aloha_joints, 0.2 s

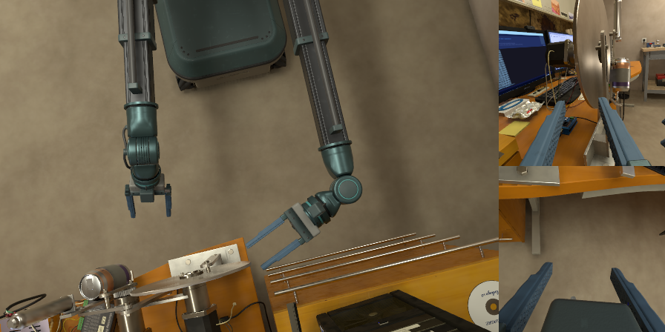R joints 9 100 126 -9 -57 3, 793 -321 -9, 52 -22 -83, -19 -97 14, 80. L joints -2 192 216 89 -66 90, 950 -72 184, 38 -92 -1, -92 -38 -1, 45. Torso joints 439. Camera 878 -74 1207, -12 3 -99, 23 97 0
[-0.027, 0.192, 0.216, 1.556, -1.152, 1.570, 0.56, 0.158, 0.100, 0.126, -0.163, -0.988, 0.048, 1.00, 0.439]

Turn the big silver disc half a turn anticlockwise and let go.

[0.012, 0.180, 0.203, 1.655, -1.190, 1.568, 1.00, 0.157, 0.100, 0.126, -0.164, -0.988, 0.049, 1.00, 0.439]
